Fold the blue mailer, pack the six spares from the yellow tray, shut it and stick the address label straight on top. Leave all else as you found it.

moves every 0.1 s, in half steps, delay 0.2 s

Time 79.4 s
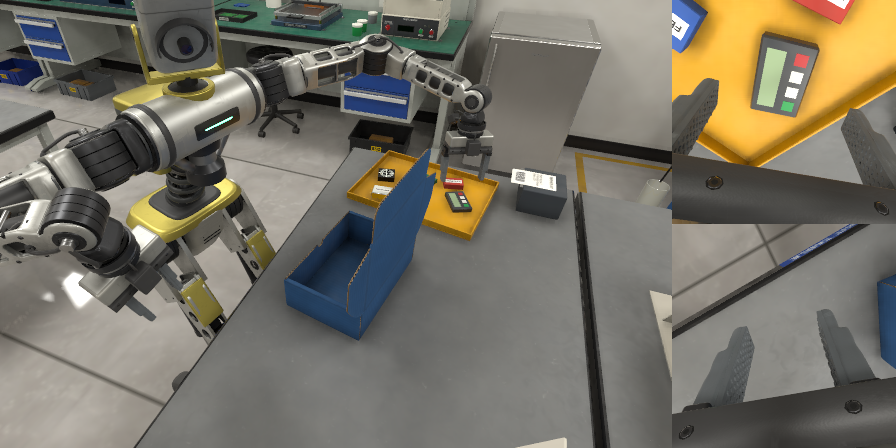C539 R433631363516596523553472580050e355597352 L588658492501599489600500508084e527589536

L500544496
L500528500
L500512500
hold
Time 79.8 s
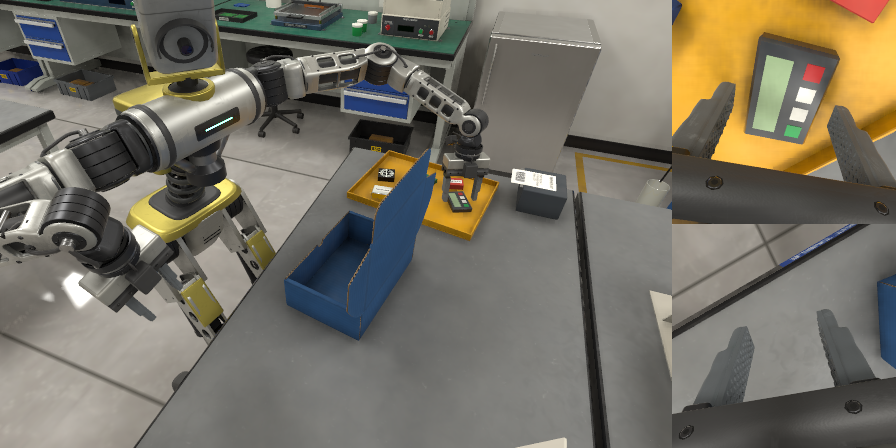C539 R433631363516596523553472580050e355597352 L588671489501599489600500508072e530593531

L500500500
L500500500500500500468
hold
hold
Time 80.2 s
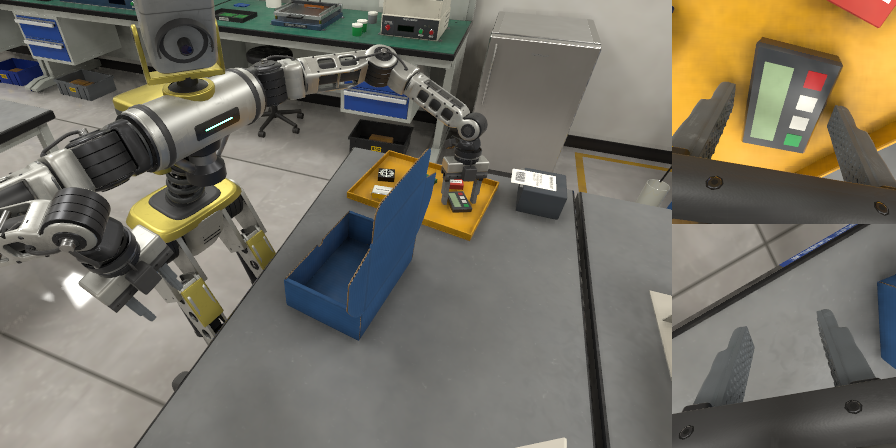C539 R433631363515596524553472580050e355597352 L587673489501599489600500508071e530593531

hold
L500492500
L500476500
L501450498
L500420500
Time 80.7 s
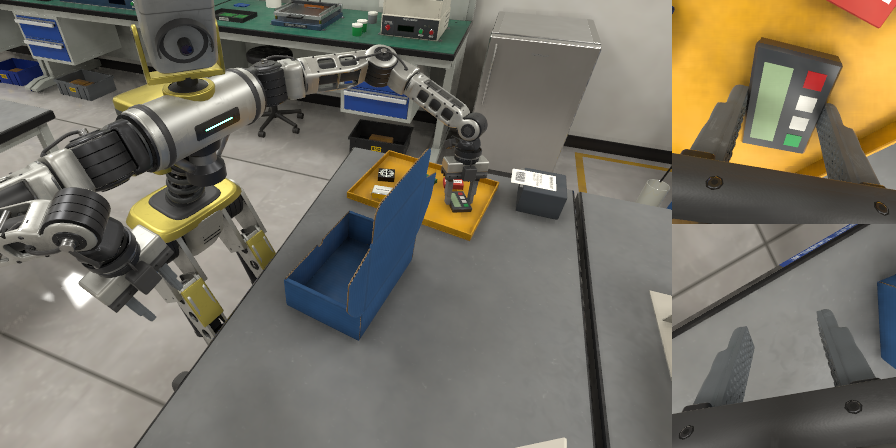C539 R433631363515596524553472580050e355597352 L587673489501599489600500508053e530593531

L500424500
L499460502
hold
hold
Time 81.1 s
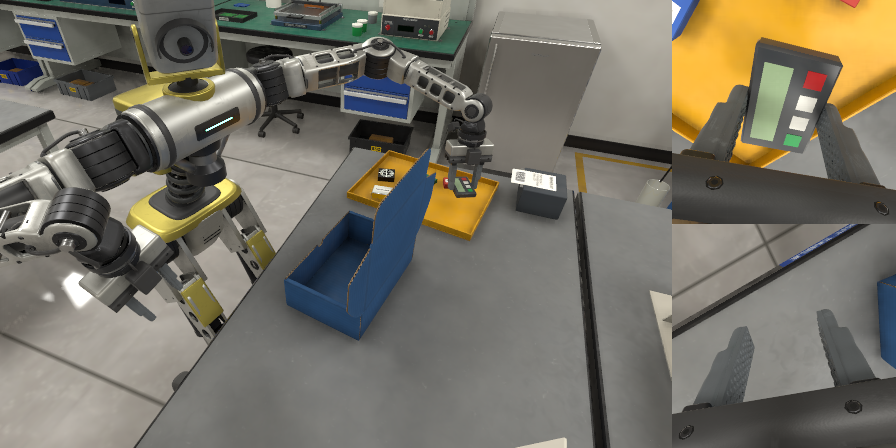C539 R433631363515596524553472580050e355597352 L588660488501599489600500508053e528589534

hold
L467482484500484500500
L433466467500470500500e478474538
L416456461500464500500
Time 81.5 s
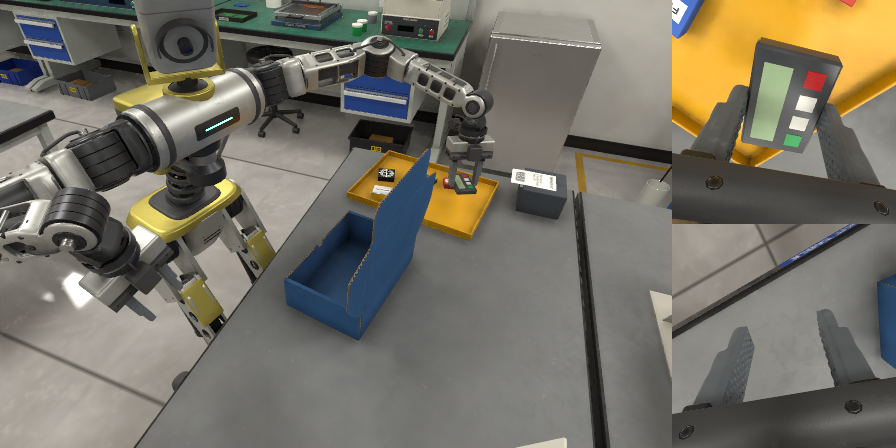C539 R433631363515596524553472580050e355597352 L587658488501599489600500509053e528588534

L415460463500464500500
L415464463500462500500
L415468463499462502500
L415474463501464503500
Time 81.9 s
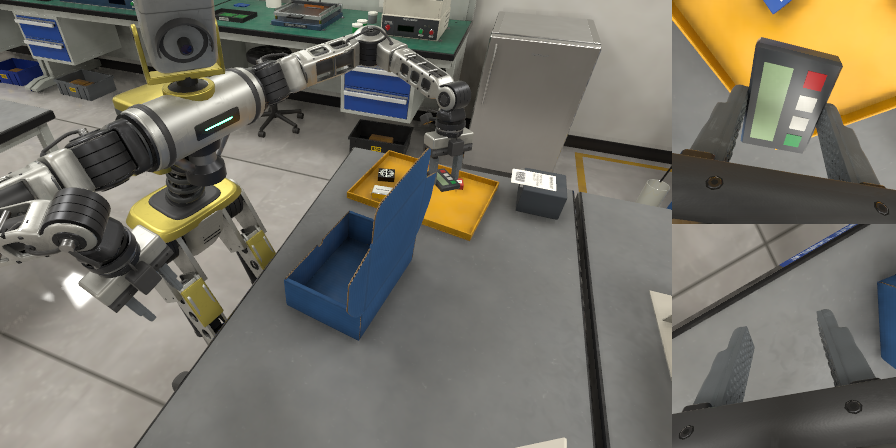C539 R433631363515596524553472580050e355597352 L572650481504599490595499532053e524584542

L417482462501464503500e497486501
L419488463499464502500e499482494
L419494463499464502500e503482488
L421500460500462500500e509484478
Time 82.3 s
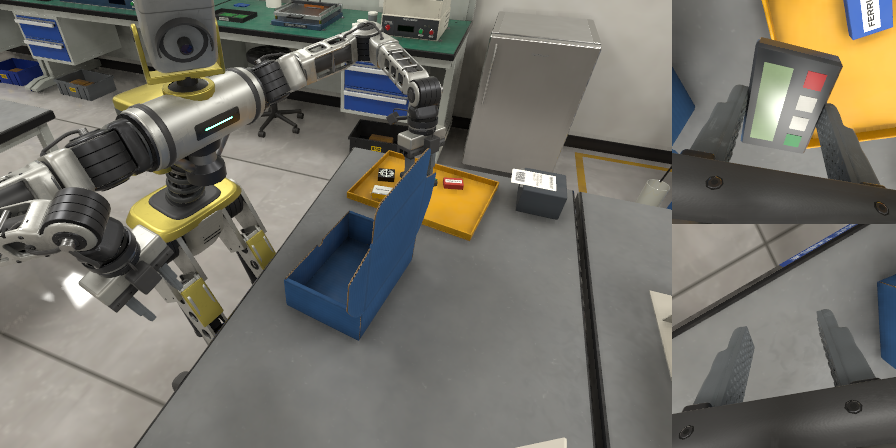C539 R433631363515596524553472580050e355597352 L552644473507599491581500559053e522582544

L427502451500464500500e516476460
L430504439499470502500
L435504426499476502500
L446508416499484502500
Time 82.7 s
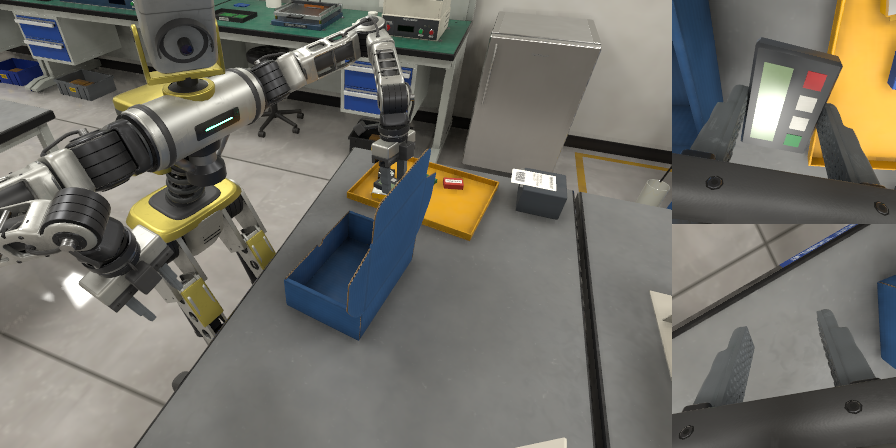C539 R433631363515596523553472580050e355597352 L535644463509599493563499578053e524577539

L457512407499488502500
L469518403500490500500e518482386
L483528404500492500500e511492389
L510546417
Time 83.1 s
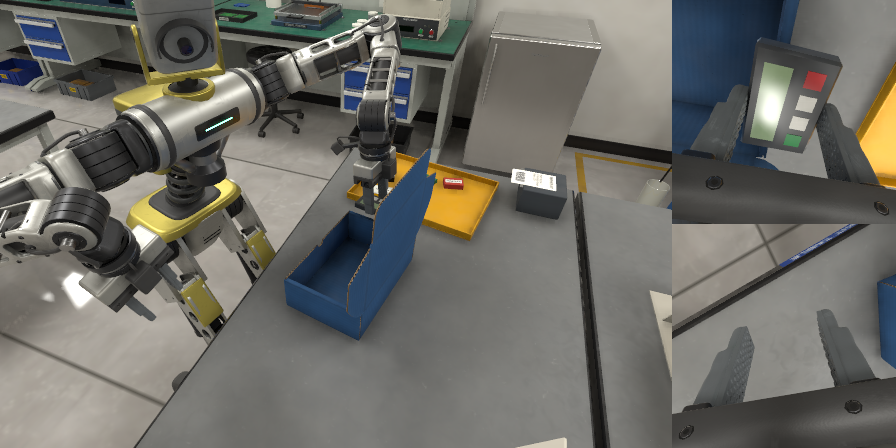C539 R433631363515596523553472580050e355597352 L524646445509599495553500585053e529572520

L531564432497498501500
L532582456
L524592477
L514580492e504536474
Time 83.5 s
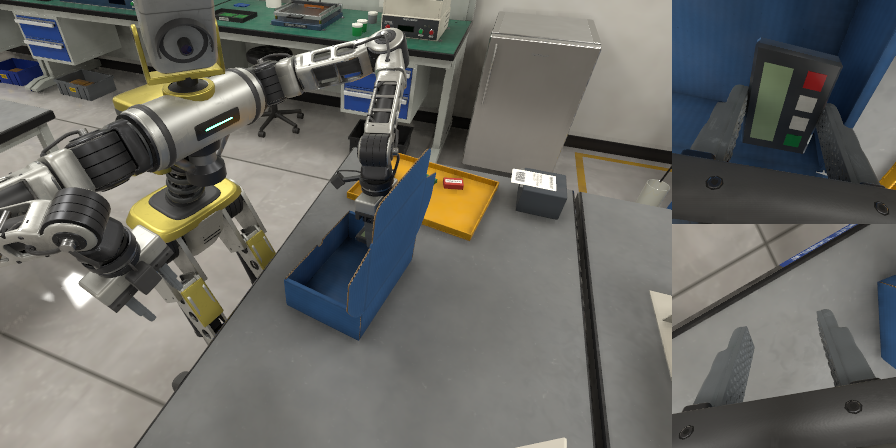C539 R433631363515596523553472580050e355597352 L527657428509599495550500586053e531575499

L506556499e502524482
L502530501
L501516503501500498512
L502506501
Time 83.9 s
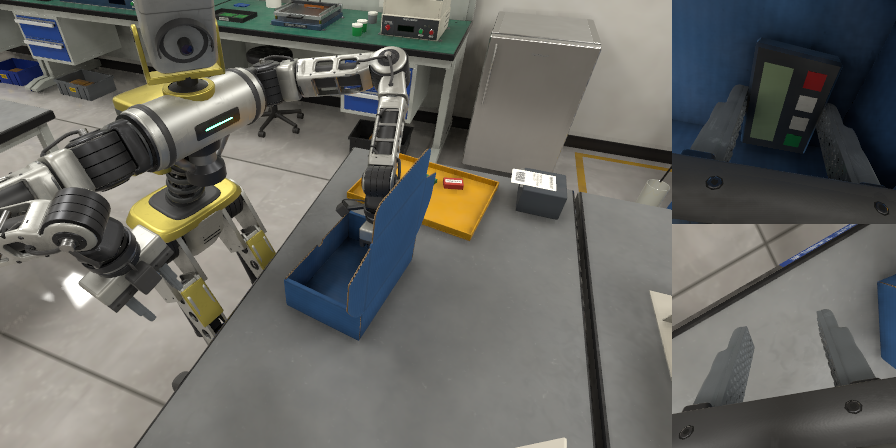C539 R433631363515596523553472580050e355597352 L529671426509599494551500586053e532583493

L502502501500500500500
hold
hold
hold
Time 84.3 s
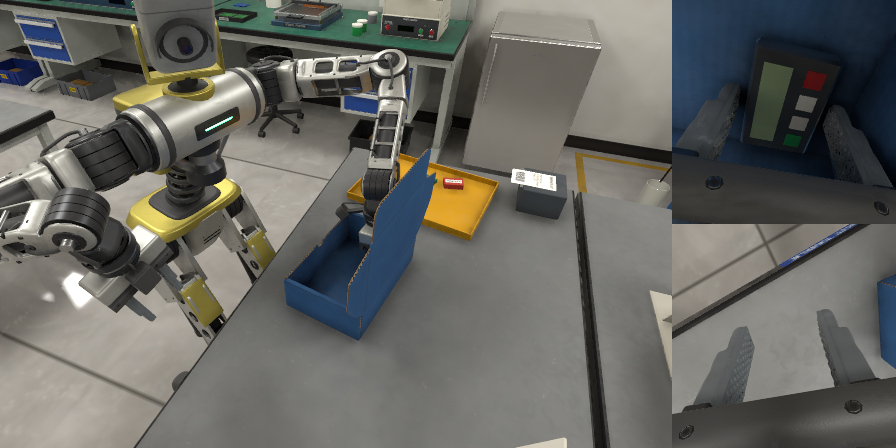C539 R433631363515596524553472580050e355597352 L529673426510599495550500586065e532585492

L500454500
L496410502
L470400517
L446418537e490446539
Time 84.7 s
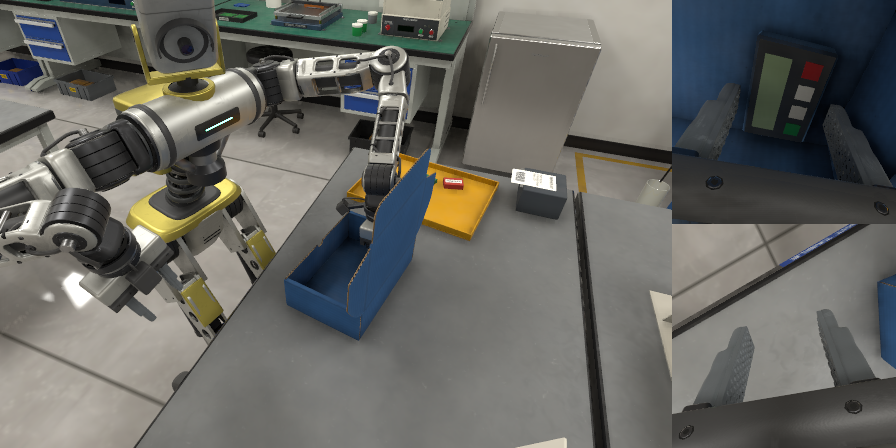C539 R433631363515596524553472580050e355597352 L529667426510599494550500586065e532583493

L448430557e488450556
L466440573
L501462588502502501500
L534482597502504501500
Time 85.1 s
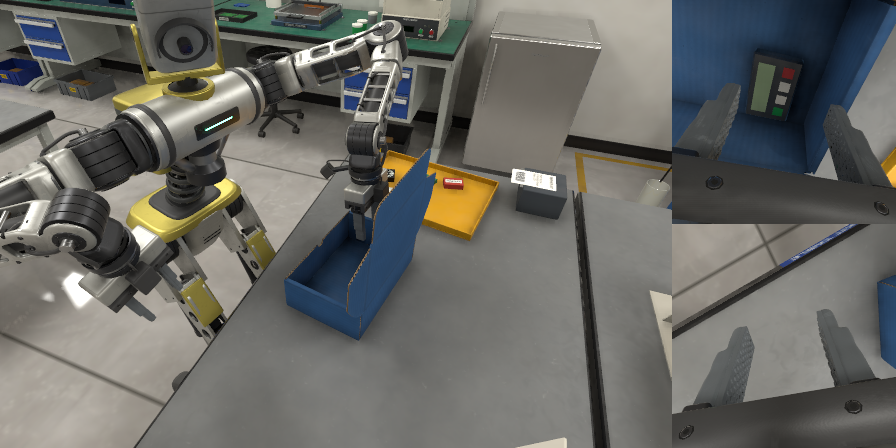C539 R433631363515596524553472580050e355597352 L520650435510599494551500586065e530572503

L550494600502504501500
L553496600500504500534e472526612
L551496599500508500500e463530611
L552498597502510501500e461550603
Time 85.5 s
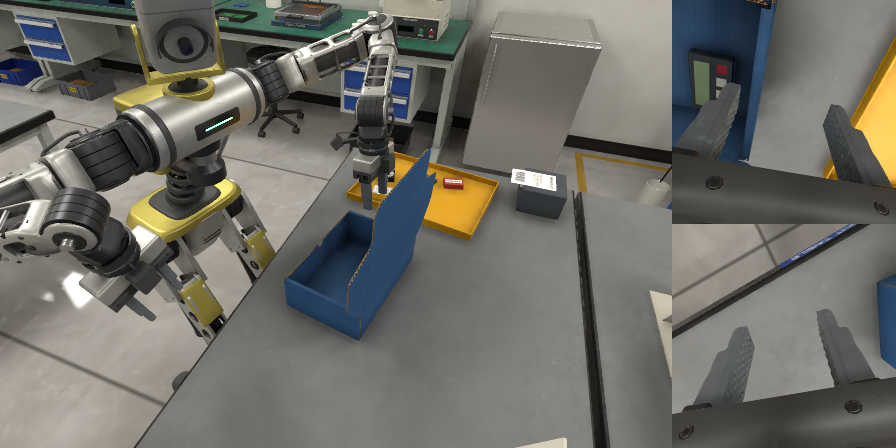C539 R433631363516596524553472580050e355597352 L527646455509599494553500585065e528573526

L554500598502510501500
L556504599503512499500
L557506597501512498500
L557510597501512498500
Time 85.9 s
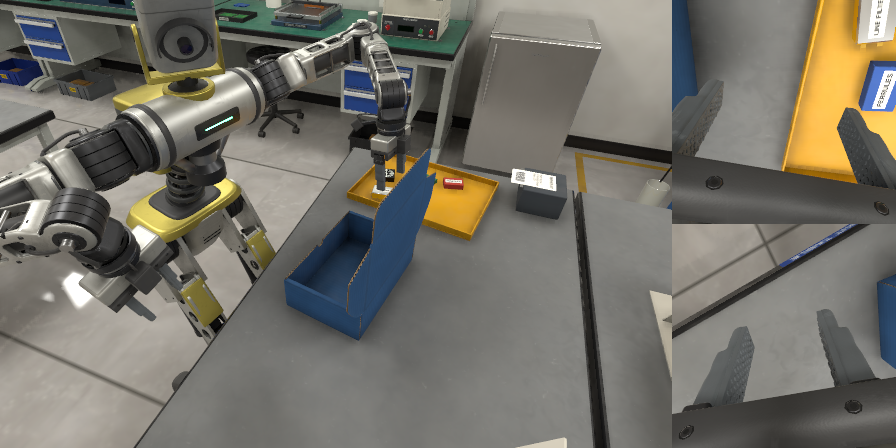C539 R433631363515596524553472580050e355597352 L538645476508599493559501581099e519583548

L557516597501512498500
L555522596503510499500
L554526595502510501500
L555530593500510500500
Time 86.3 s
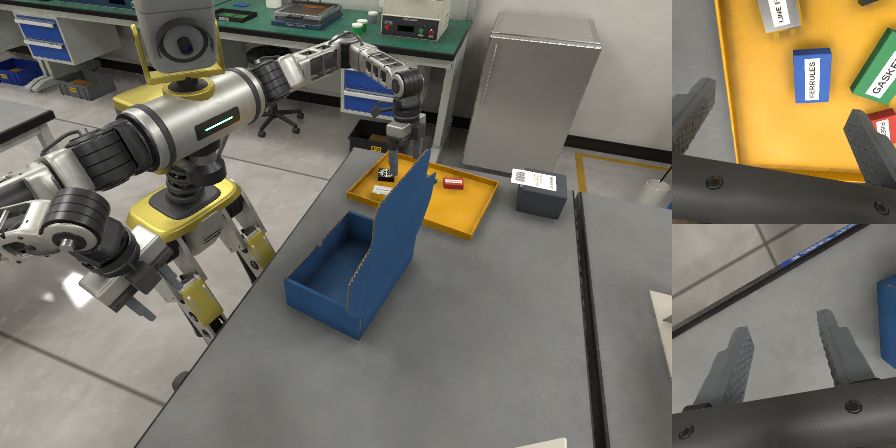C539 R433631363516596524553472580050e355597352 L550648497508599492566500575099e509593561

L553534592501510498500
L550532586501510498500
L532520554
L512506519
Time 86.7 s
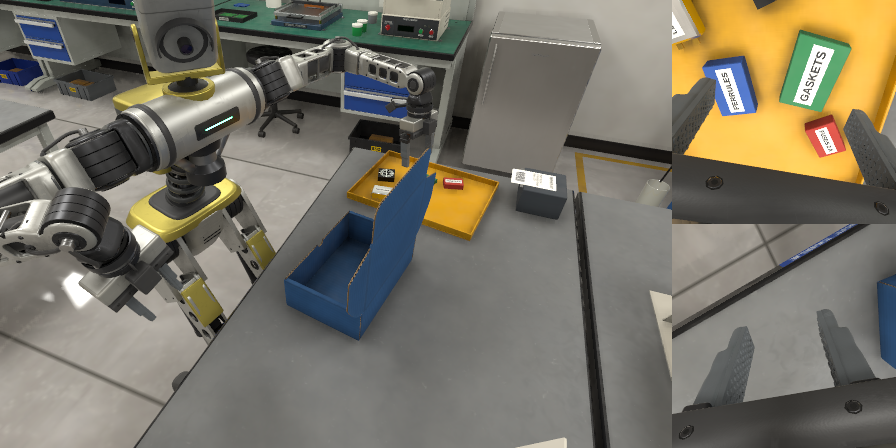C539 R433631363516596524553472580050e355597352 L561654516507599492571500570099e502598567

hold
hold
hold
hold
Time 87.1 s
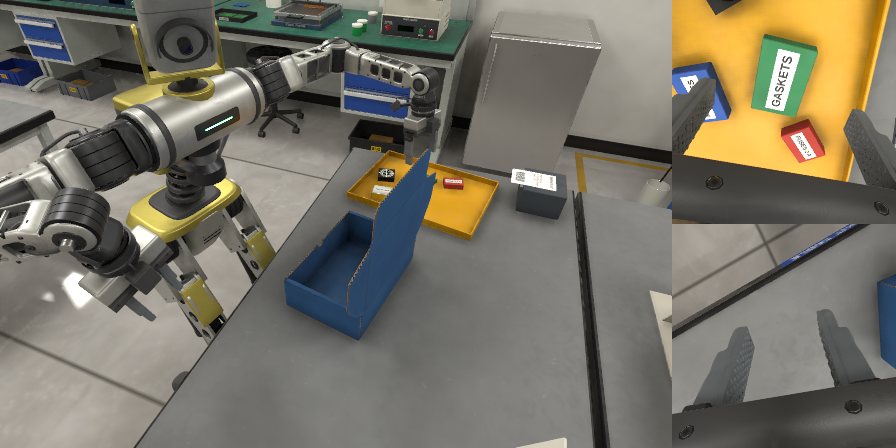C539 R433631363515596524553472580050e355597352 L564656521508599492573500569099e501599567

hold
L499500497
hold
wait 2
L508530491500500500473
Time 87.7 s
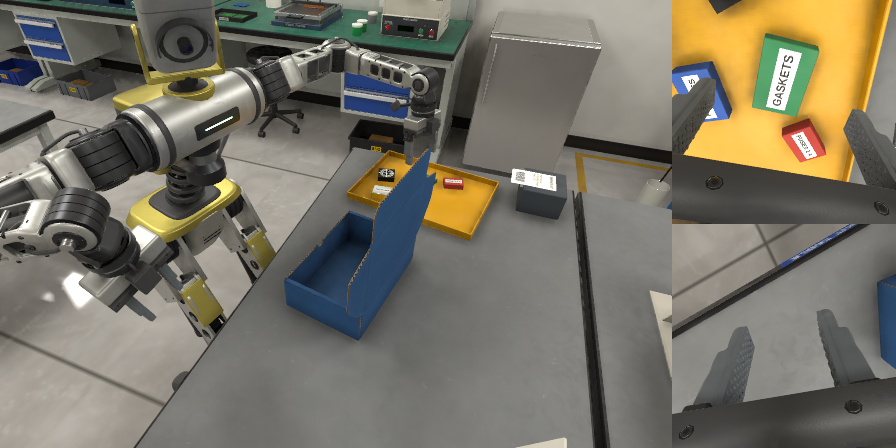C539 R433631363515596524553472580050e355597352 L564656521508599492572500569099e501599567

L513562482
L512572484
L508562491
L504544498
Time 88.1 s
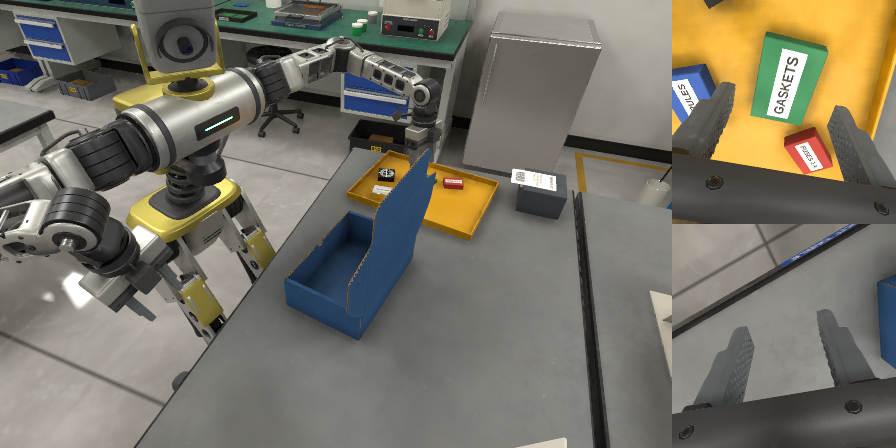C539 R433631363515596523553472580050e355597352 L566664518507599492572500569072e504597565

L500528500
L500514500
L500504500
hold
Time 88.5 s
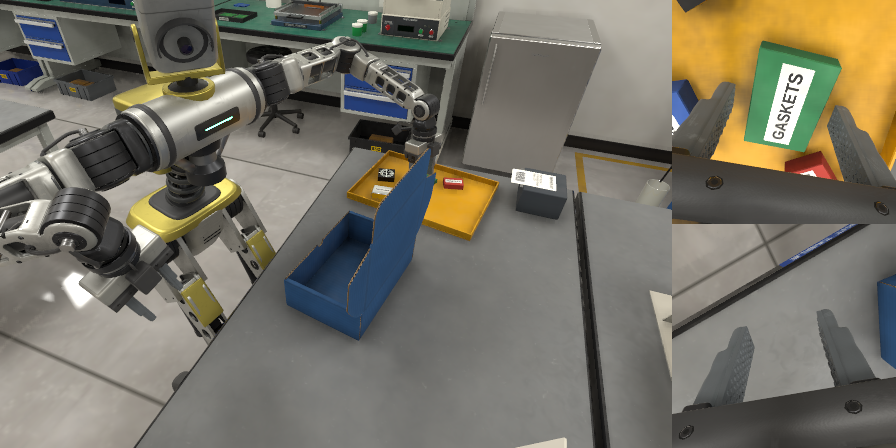C539 R433631363515596523553472580050e355597352 L566673518507599492572500569072e507597563

L500498500500500500468
hold
hold
hold
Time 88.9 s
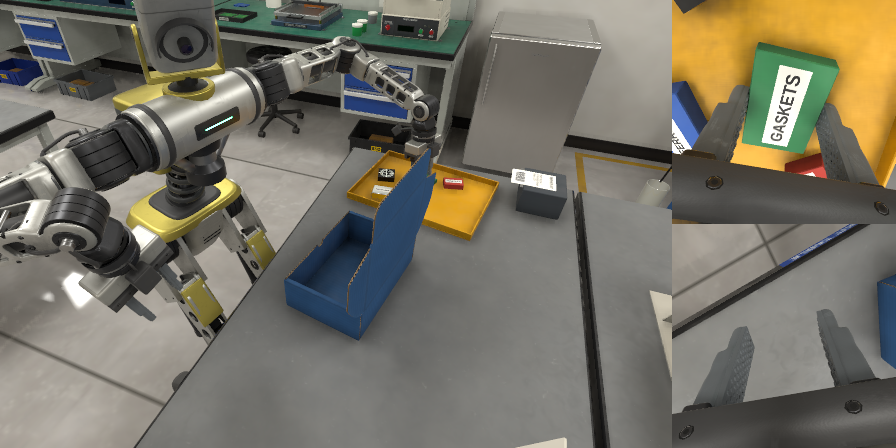C539 R433631363515596524553472580050e355597352 L566673518508599492572500569051e507597563

L500498500
L500484500
L500466500
L500436500
L500418500
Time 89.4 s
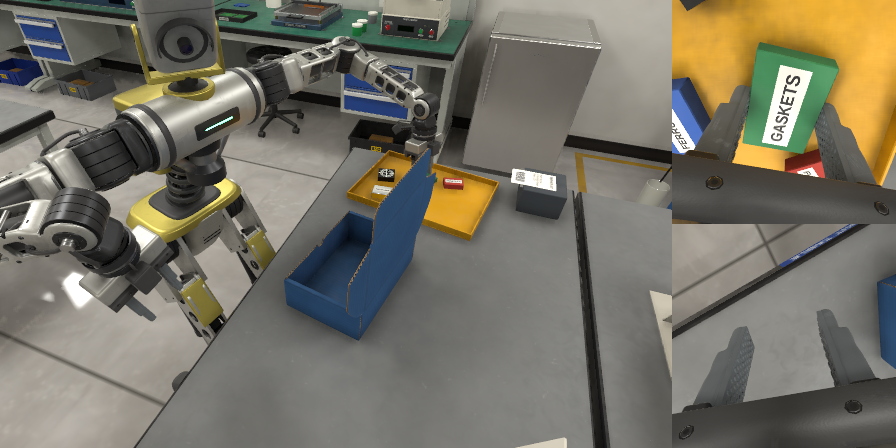C539 R433631363515596524553472580050e355597352 L566671518508599492572500569050e506597563

L500440500
hold
L500500500
hold
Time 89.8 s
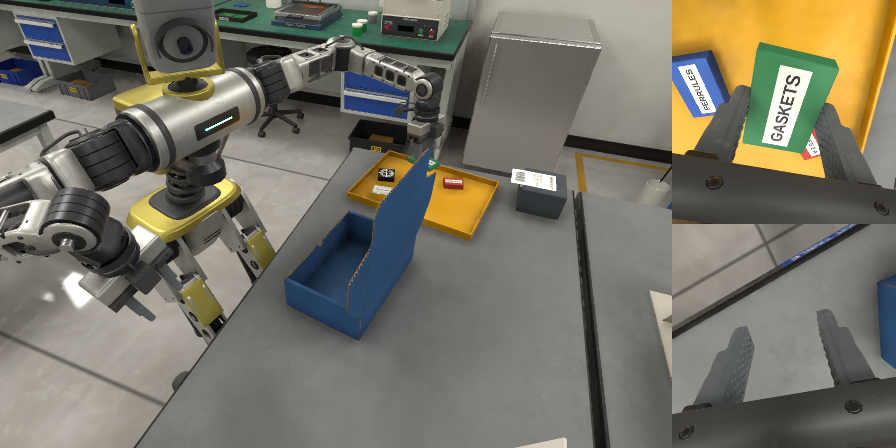C539 R433631363515596524553472580050e355597352 L566658518508599492572500569050e504597565

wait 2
L477482465500494500500
L457464430500490500500
L447454415500490500500
L446458416500490500500
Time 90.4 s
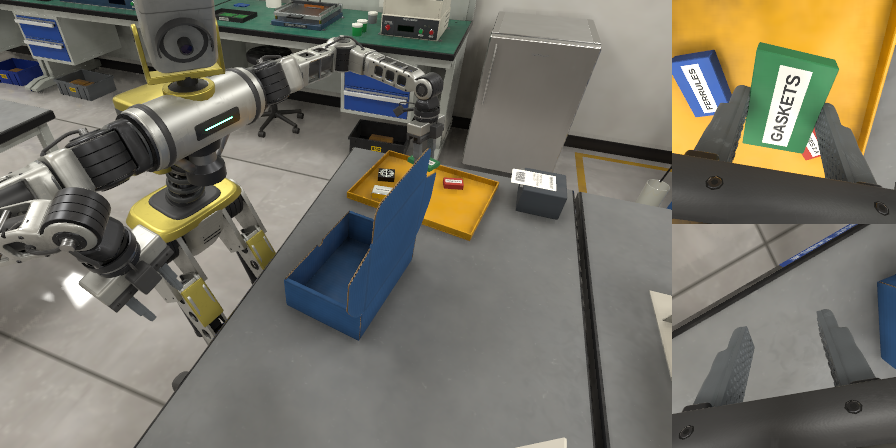C539 R433631363515596523553472580050e355597352 L565657515508599492571500570050e504597565

R500500500 L445462415500488500500
L444468413499488502500
L443476410499488502500
L443484410499488502500
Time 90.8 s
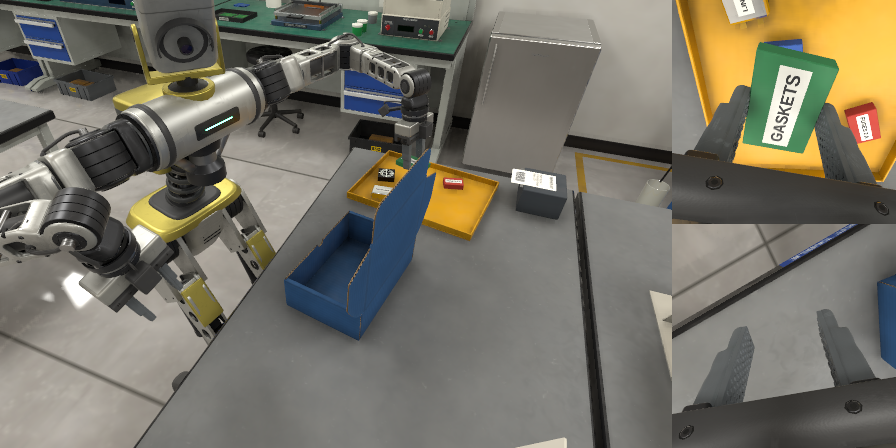C539 R433631363515596523553472580050e355597352 L553648497509599493565499576050e509594561

L442492409499488502500e546464442
L442496409500488500500
L444498408500490500500
L445502407499490502500
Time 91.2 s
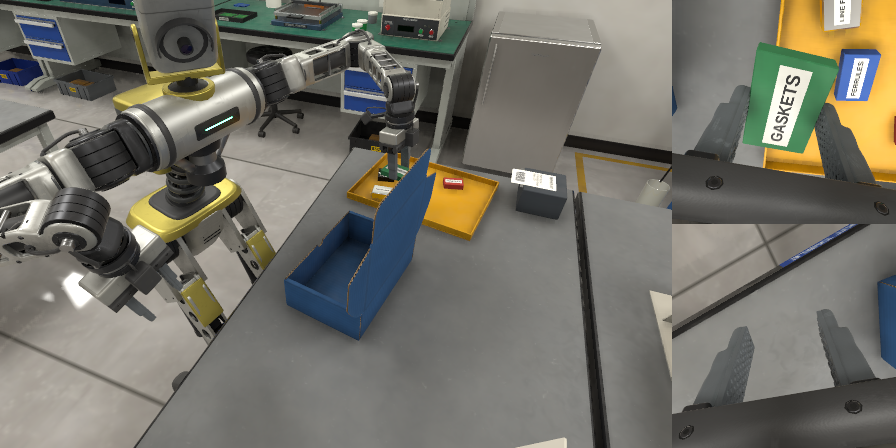C539 R433631363515596523553472580050e355597352 L541644478509599494558500581050e518588551

L449504404
L453504402498496499500e534470396
L456506401
L456506401
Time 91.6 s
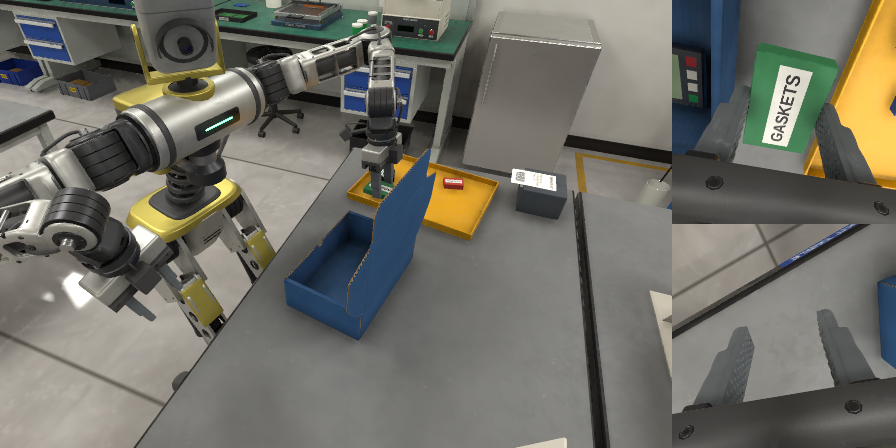C539 R433631363515596523553472580050e355597352 L529644458509599495553499585050e528582533

L456508401499498502500
L458508402
L463512401e495500391
L474522403498498499500e490506397
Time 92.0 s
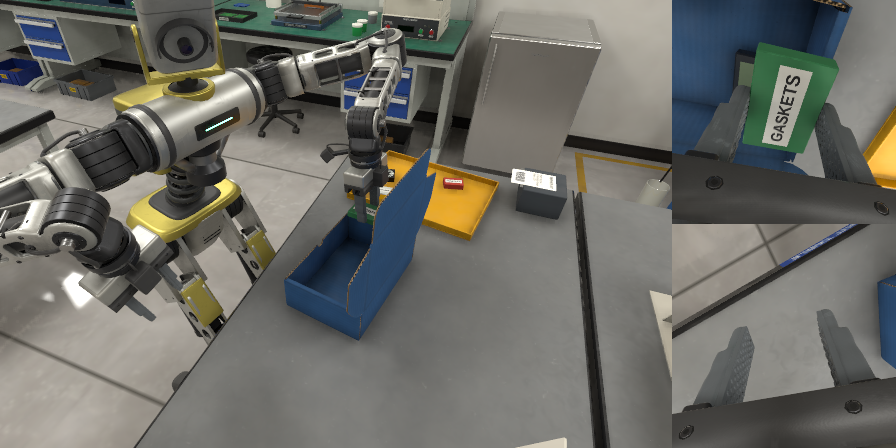C539 R433631363515596523553472580050e355597352 L519646437510599495551499586050e532578508

L502544414e489522415
L527564432e493542436
L532584454e496548457
L522594476
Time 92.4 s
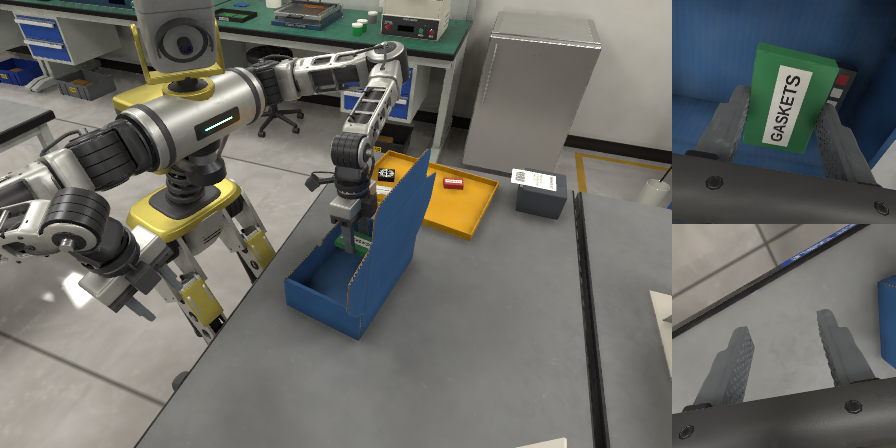C539 R433631363515596523553472580050e355597352 L514651417510599495550499587050e530580487

L513580491
L507558500
L503532502
L502518501500500500512
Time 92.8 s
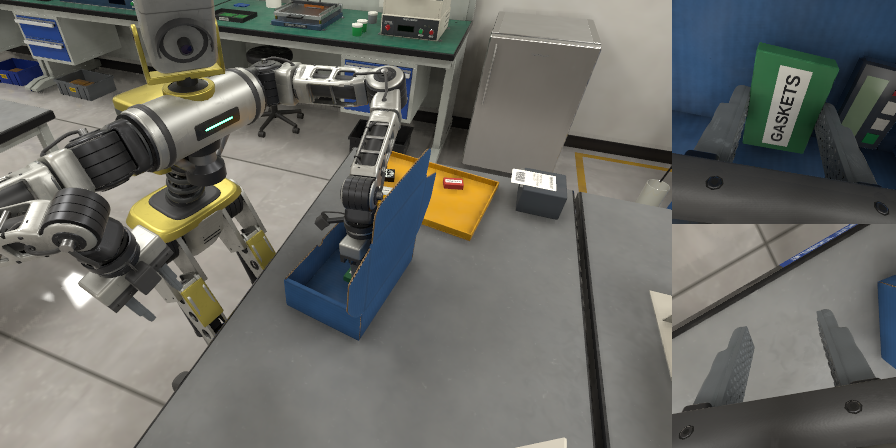C539 R433631363515596523553472580050e355597352 L518669410510599495550500586050e529590479

hold
hold
hold
hold
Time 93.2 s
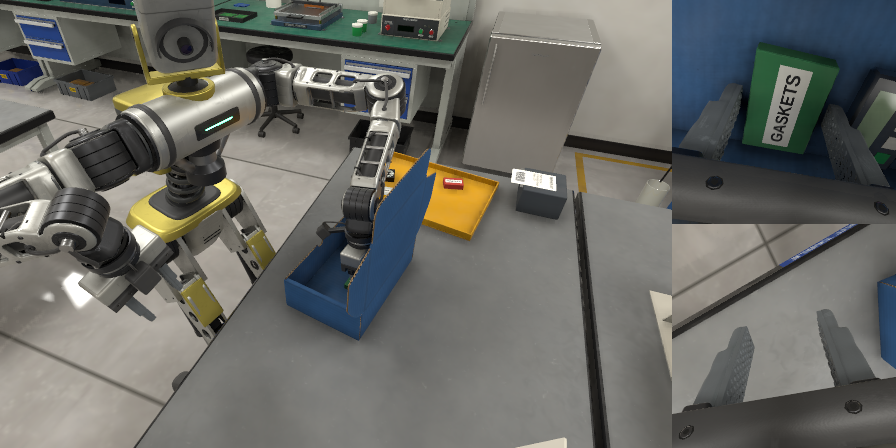C539 R433631363515596523553472580050e355597352 L519673410510599495550500586062e529593479

hold
hold
hold
L501500503
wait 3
L500454500
L493410503e500446514
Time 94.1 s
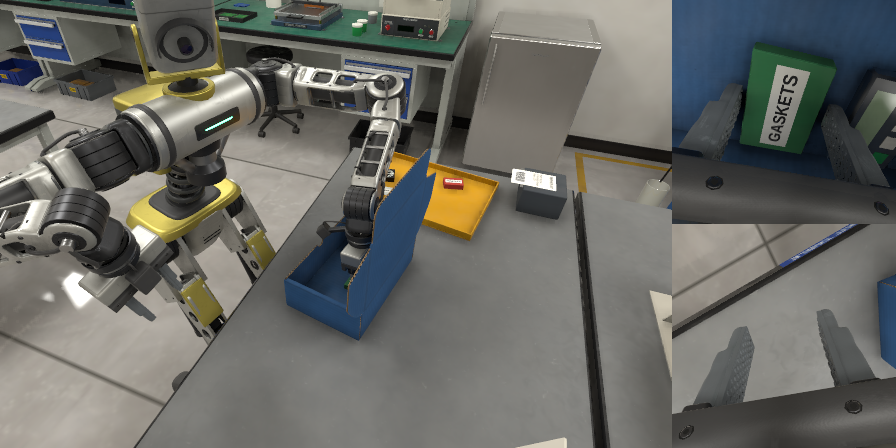C539 R433631363515596524553472580050e355597352 L519673411510599495550500586062e530593479

L472400515
L448418534
L451432552
L469442568
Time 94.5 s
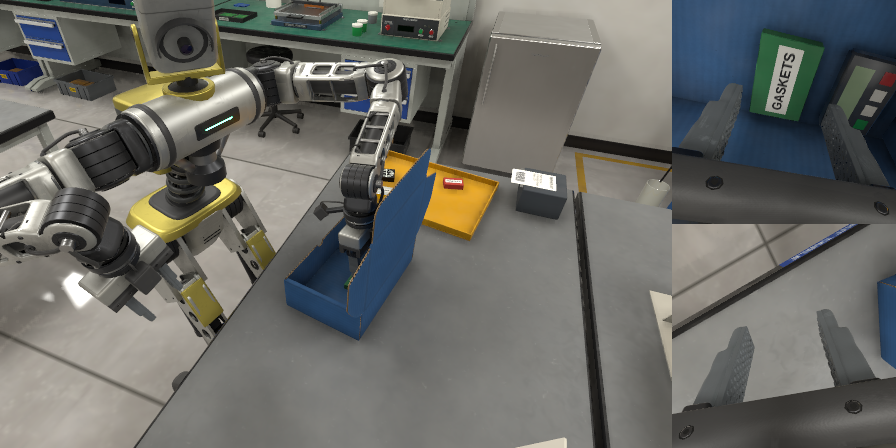C539 R433631363515596524553472580050e355597352 L516659412510599494550500586062e530584482

L503462582
L531484593e510488601
L548496596
L551496596502498501528
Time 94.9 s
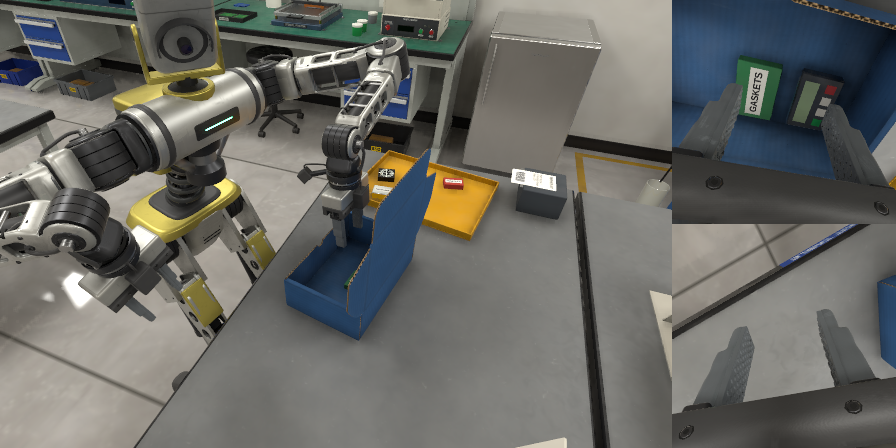C539 R433631363516596524553472580050e355597352 L510647425510599494550500586062e531577494

L551496596
L552496594500498500500
L553498592e472514608
L553498592
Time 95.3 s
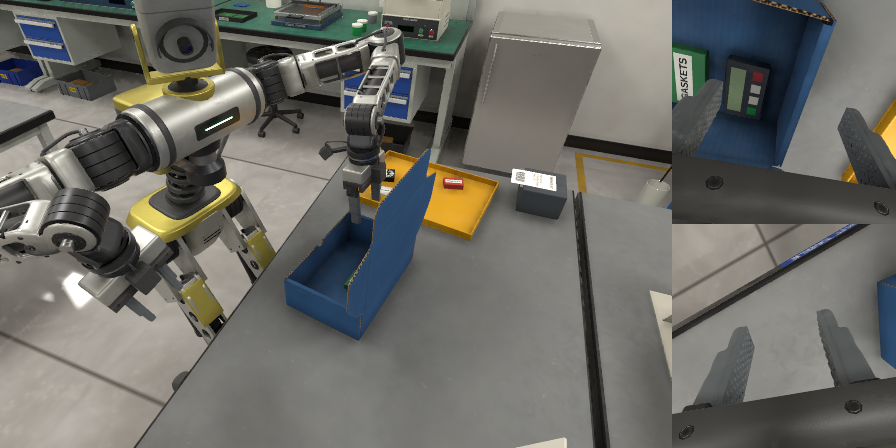C539 R433631363516596524553472580050e355597352 L521646446509599495550500587090e531579518

L554498591503496499500
L556502592503492499500
L559506589500490500500
L561512588500490500500
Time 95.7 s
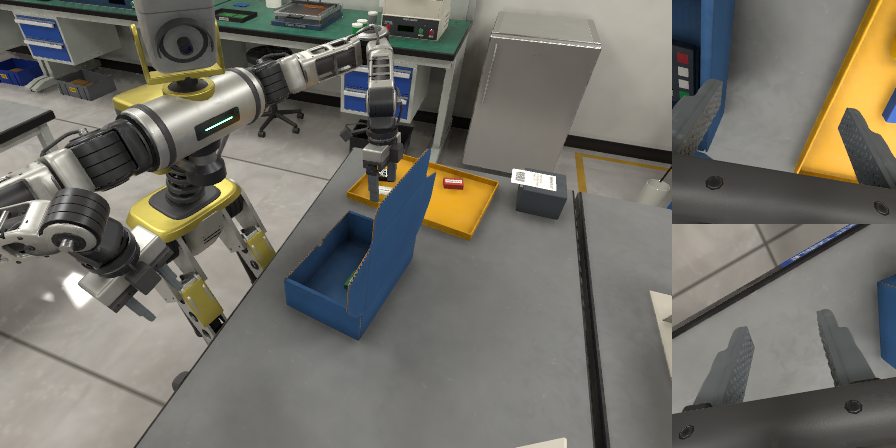C539 R433631363516596524553472580050e355597352 L531645463510599494549501587090e524583540

L559524587502492501500
L557536583503492499500
L555542582501492498500
L550542574501494498500
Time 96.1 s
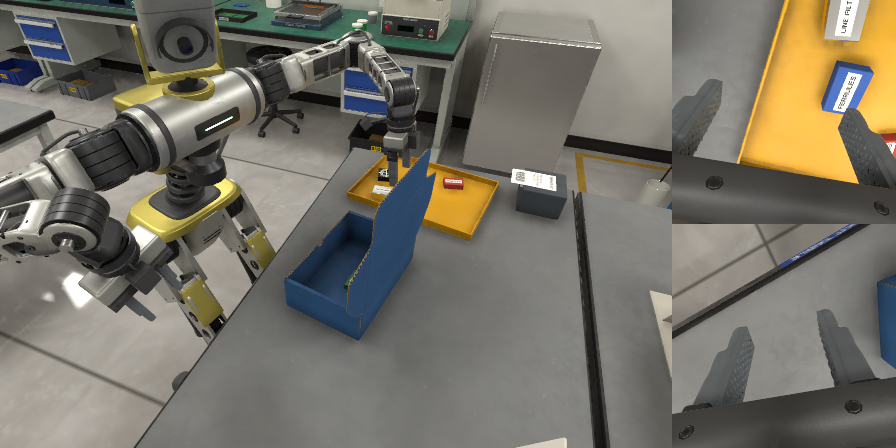C539 R433631363516596524553472580050e355597352 L545648484509599495543501590090e515590555

L531528548500496500500
hold
hold
L501498498501500498500
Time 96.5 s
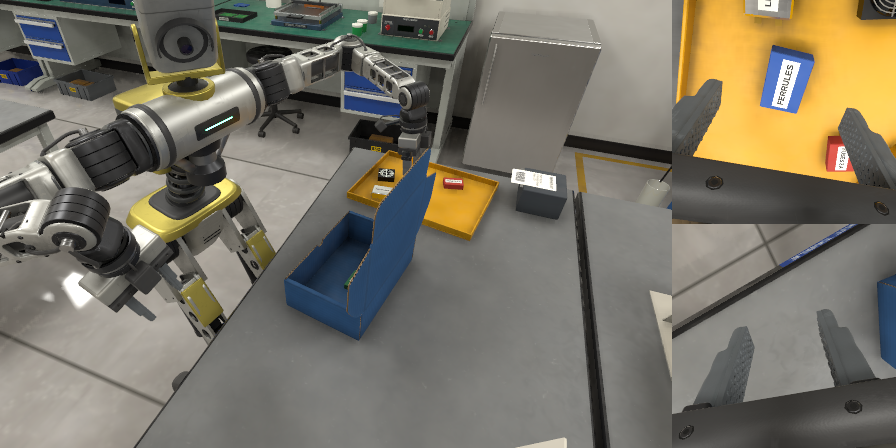C539 R433631363515596523553472580050e355597352 L555656499510599496539500592090e509595561

hold
L501504498500500500473
L509532494
L518560490500502500500
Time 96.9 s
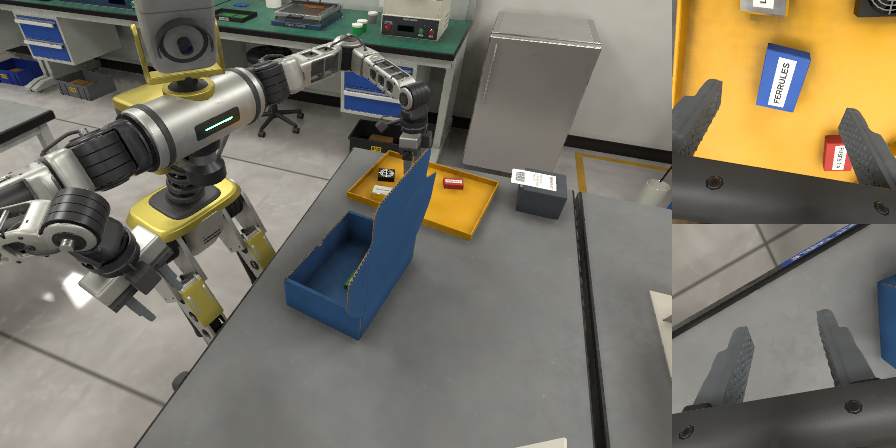C539 R433631363515596523553472580050e355597352 L555656499510599496538500592090e509595561

L517570492
L509562496e516500482
L503546499e510498488
L502528501e505500492
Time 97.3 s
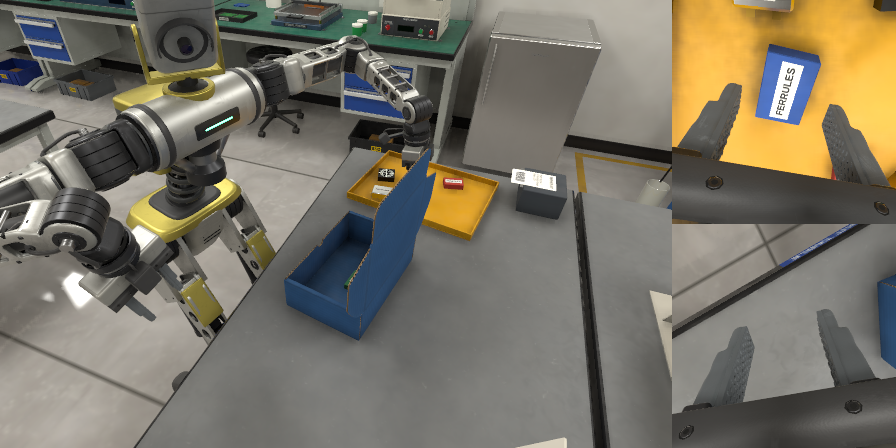C539 R433631363515596523553472580050e355597352 L558666497510599496539500592063e513595558

L500512500e500502496
hold
hold
L500500500500500500468
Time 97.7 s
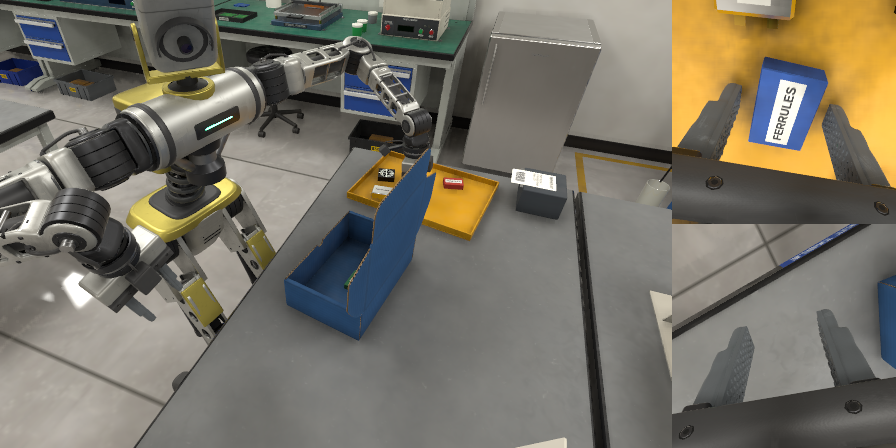C539 R433631363515596524553472580050e355597352 L558673497510599496539500592063e514595556

hold
hold
hold
L500498500
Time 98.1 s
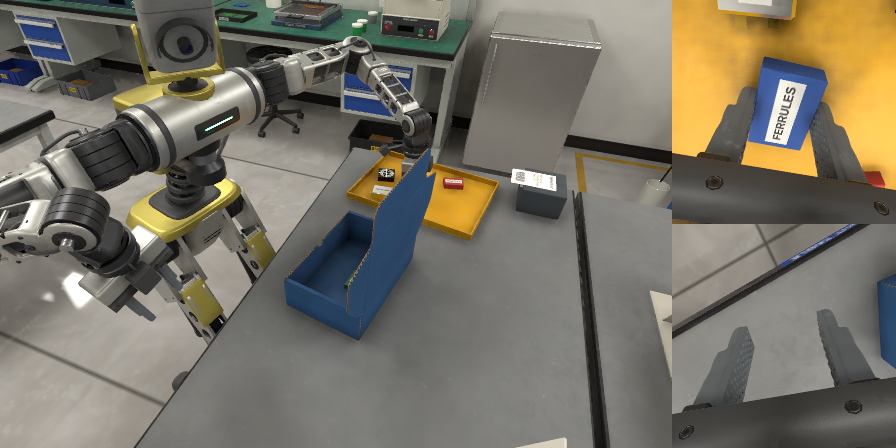C539 R433631363516596523553472580050e355597352 L558673497510599496539500592041e514595556

L500484500
L500464500
L500436500
L500418500
L500440500
